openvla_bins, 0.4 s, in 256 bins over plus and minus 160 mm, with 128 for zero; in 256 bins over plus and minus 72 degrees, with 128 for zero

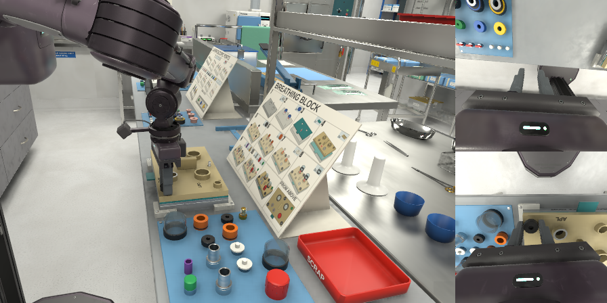R -147 81 795, -5 91 40, -35 -39 85, 31. L -288 -222 1210, -5 91 40, 28 40 -87, 27. Base. Camera 1321, 6 -91 -40

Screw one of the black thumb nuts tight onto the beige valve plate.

127 128 128 129 109 120 97 128 128 128 128 128 128 62 128 128 128
